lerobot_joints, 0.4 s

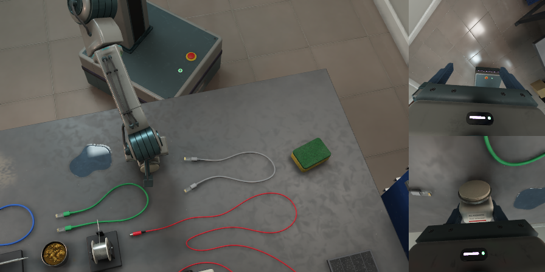R joints 29 37 30 38 -88 12, 470 -626 31, -24 25 -94, -73 -69 0, 60. L joints 44 0 62 0 -106 0, 724 239 246, 0 0 -100, 0 -100 0, 110. Torso joints 905. Camera 878 -1026 1230, -22 39 -89, 85 52 2
{"right_j1.pos": 29.1, "right_j2.pos": 36.6, "right_j3.pos": 30.1, "right_j4.pos": 38.3, "right_j5.pos": -87.9, "right_j6.pos": 12.2, "right_grip.pos": 54, "left_j1.pos": 44.0, "left_j2.pos": 0.0, "left_j3.pos": 62.4, "left_j4.pos": 0.0, "left_j5.pos": -106.3, "left_j6.pos": 0.0, "left_grip.pos": 100, "t1.pos": 905.5}

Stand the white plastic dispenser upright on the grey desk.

{"right_j1.pos": 16.1, "right_j2.pos": 40.9, "right_j3.pos": 56.6, "right_j4.pos": 44.4, "right_j5.pos": -90.3, "right_j6.pos": 24.9, "right_grip.pos": 51, "left_j1.pos": 44.0, "left_j2.pos": 0.1, "left_j3.pos": 62.4, "left_j4.pos": 0.0, "left_j5.pos": -106.3, "left_j6.pos": 0.0, "left_grip.pos": 100, "t1.pos": 905.5}
